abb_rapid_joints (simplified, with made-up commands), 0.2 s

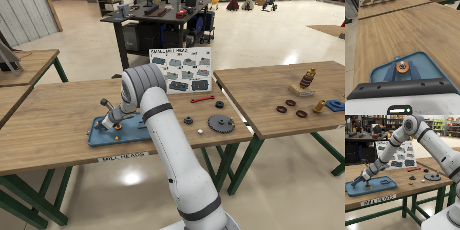R joints -11 48 94 -83 -38 -132, 725 267 57, 42 71 -57, 86 -51 0, 33. Torso joints 500. Base. Head -20 42. Camera 3 121 679, 70 -26 -66, -34 -94 0
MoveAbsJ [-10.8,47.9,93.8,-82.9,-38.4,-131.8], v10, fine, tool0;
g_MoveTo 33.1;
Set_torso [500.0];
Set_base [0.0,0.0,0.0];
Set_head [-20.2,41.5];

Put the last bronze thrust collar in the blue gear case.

MoveAbsJ [-10.8,49.3,93.6,-81.3,-38.6,-133.8], v80, fine, tool0;
g_MoveTo 22.1;
